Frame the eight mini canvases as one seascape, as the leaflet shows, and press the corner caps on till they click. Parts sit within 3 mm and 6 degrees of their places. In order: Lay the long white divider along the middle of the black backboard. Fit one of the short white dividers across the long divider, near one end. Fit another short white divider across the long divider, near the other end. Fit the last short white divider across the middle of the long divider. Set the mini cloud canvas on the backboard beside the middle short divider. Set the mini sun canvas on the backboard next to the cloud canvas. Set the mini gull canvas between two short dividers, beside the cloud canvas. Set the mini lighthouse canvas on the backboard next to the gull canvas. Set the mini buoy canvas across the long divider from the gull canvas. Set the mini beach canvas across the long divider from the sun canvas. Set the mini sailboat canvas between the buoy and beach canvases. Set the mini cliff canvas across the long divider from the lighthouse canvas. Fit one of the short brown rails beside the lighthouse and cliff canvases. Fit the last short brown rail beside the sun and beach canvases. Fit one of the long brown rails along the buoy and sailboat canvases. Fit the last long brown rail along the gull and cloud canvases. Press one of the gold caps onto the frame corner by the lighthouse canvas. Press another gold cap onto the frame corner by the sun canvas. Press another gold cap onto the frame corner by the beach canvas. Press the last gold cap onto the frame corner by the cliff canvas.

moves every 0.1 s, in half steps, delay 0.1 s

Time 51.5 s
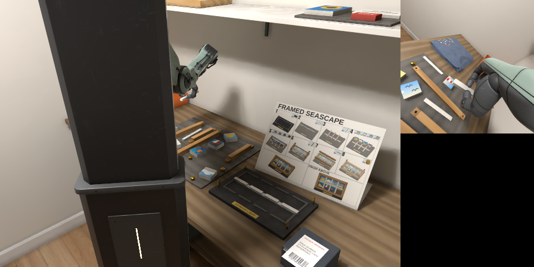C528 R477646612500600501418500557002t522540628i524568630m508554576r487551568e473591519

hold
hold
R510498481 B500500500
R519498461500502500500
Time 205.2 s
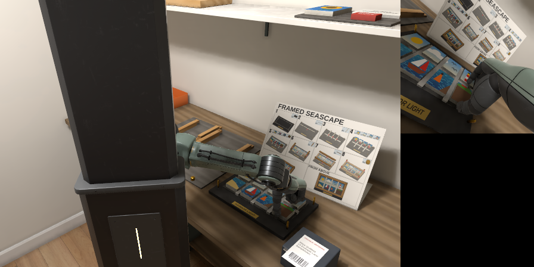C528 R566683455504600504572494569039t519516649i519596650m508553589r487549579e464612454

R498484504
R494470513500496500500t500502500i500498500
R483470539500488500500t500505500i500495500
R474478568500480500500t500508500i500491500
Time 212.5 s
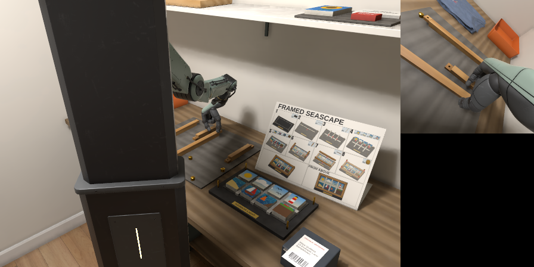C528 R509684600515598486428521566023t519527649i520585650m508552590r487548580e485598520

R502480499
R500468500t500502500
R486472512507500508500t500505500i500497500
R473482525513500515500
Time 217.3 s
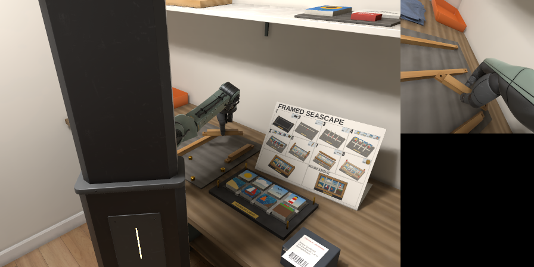C528 R520670569500600500504499600007t520539648i521575650m508554576r486551568e465623476

R533500437498536501500
R532500438500536500500
R531502437499536498500
R531500437497536499500
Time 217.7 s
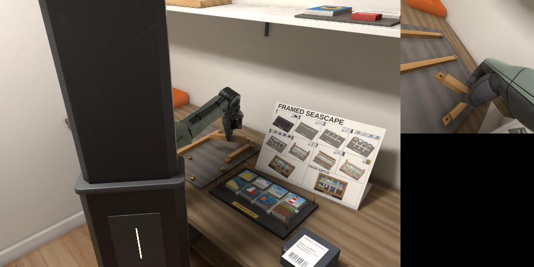C528 R527670555500600500532500595007t520539648i521575650m508554576r486551568e459625467

R531500437497536499500
R532502438499536498500
R533500437499536498500
R532500436497536499500
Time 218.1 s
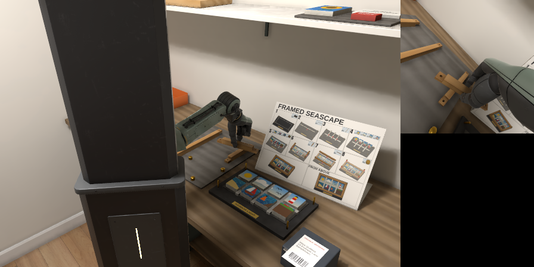C528 R534670541500600500557500582007t520539648i521575650m508554576r486551568e453626461

R531500437497536499500
R532502438497536499500
R533500437497538499500
R532500438499538498500
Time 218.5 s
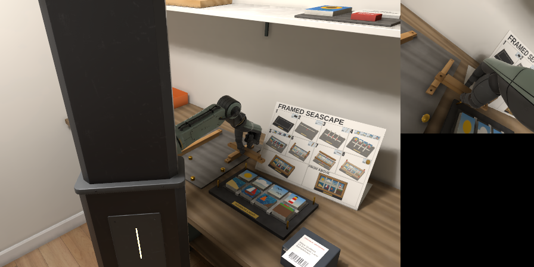C528 R541670526500600500578500563007t520539648i521575650m508554576r486551568e449626458

R532500438499536498500
R532500436497536499500
R532502436497536499500
R532502438497536499500
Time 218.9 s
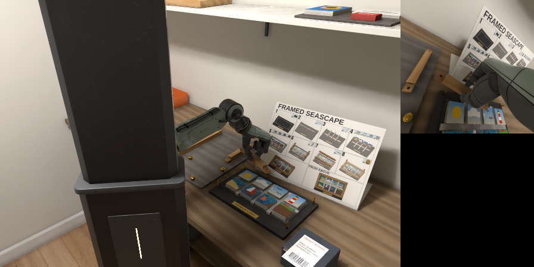C528 R549670512500600500592500538007t520539648i521575650m508554576r486551568e447626457

R532500438497536499500
R533500437497536499500
R532500436497538499500
R532500436497538499500
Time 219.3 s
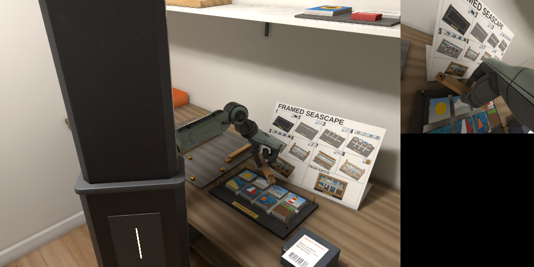C528 R556671498500600500599500512007t520539648i521575650m508554576r486551568e448626458

R533500437497536499500
R532500438498536501500
R532502436498536501500
R533500437497536499500
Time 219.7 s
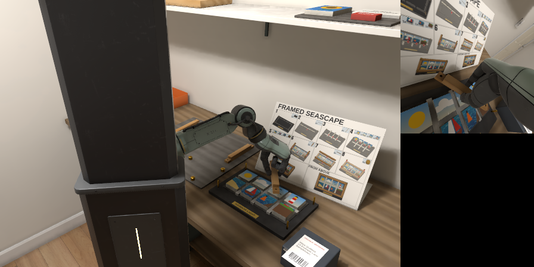C528 R563671484499600500599501483007t520539648i521575650m508554576r486551568e451626459

R532500438497536499500
R533500437497538499500
R533502437498538501500
R533502437498536501500
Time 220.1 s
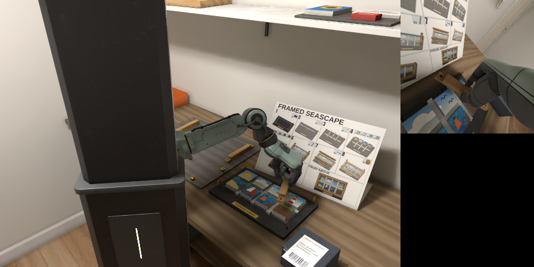C528 R570671470499600499590501456007t520539648i521575650m508554576r486551568e458626461

R530508439498534501500
R528512445497532499500
R524516454497526499500
R517522469498518501500
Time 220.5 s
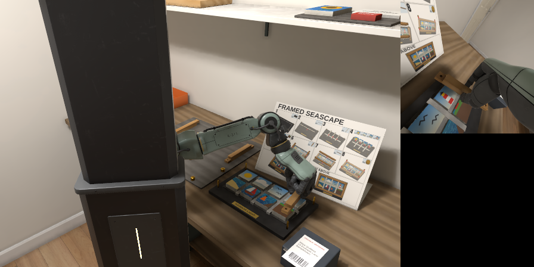C528 R577672456499600500575501434007t520539648i521575650m508554576r486551568e467625461

R509522483498512501500
R505516493
R501510497
hold
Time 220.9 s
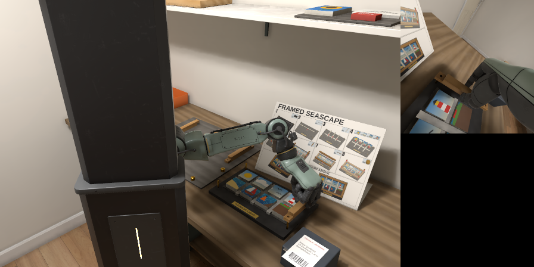C528 R579677452498600499568501427007t520539648i521575650m508554576r486551568e471624461

R498502501
hold
hold
hold
R500500500502500499500
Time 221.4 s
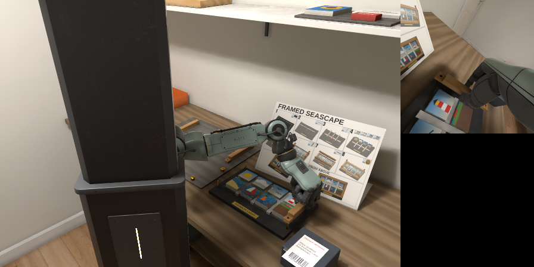C528 R579678452498600499568500427007t520539648i521575650m508554576r486551568e471624461

R501500502
R501502502501498497500
R501506502
R498510501
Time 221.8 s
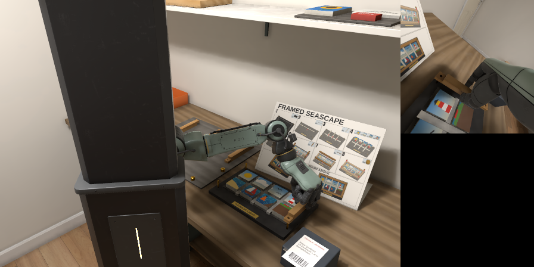C528 R579678452499600500568500427007t520539648i521575650m508554576r486551568e470624461

R500510500
R502510499
R502510499
R500510500
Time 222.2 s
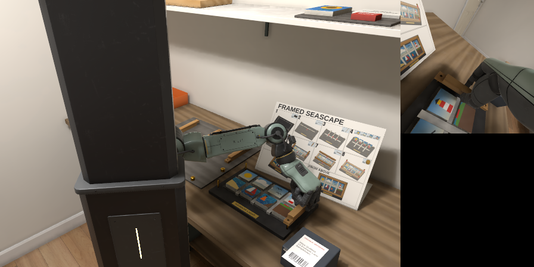C528 R579680452499600500569500427007t520539648i521575650m508554576r486551568e470624461

R498510501
R498510501
R500510500
R500510500
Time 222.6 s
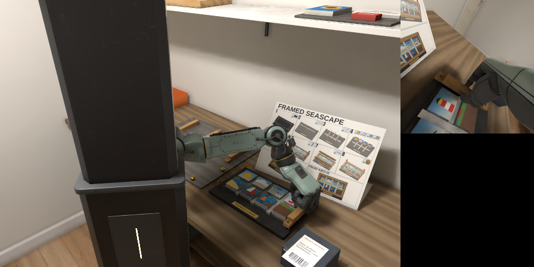C528 R579683452499600500569500427007t520539648i521575650m508554576r486551568e470624461

R500510500
R500508500
R500506500
hold
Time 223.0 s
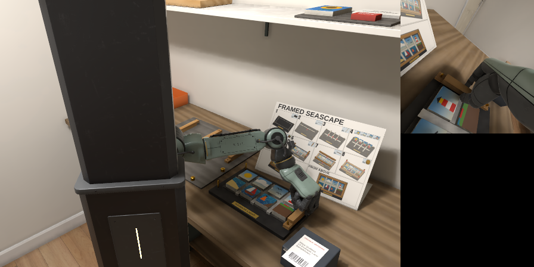C528 R579685452499600500569500427007t519539648i521575650m508554576r486551568e470624461

Rt502507498i501492498
Rt502506498i501493498
Rt502507498i501492498
Rt502508498i501491497
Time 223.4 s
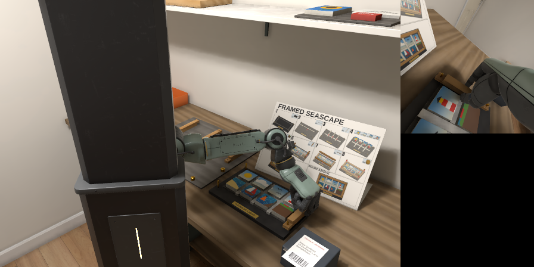C528 R579685452499600500569500427007t519539648i521576650m508554576r486551568e470624461

Rt501505499i501495499
R500500500t500501500i500499500
Rt500499500i500501500
hold
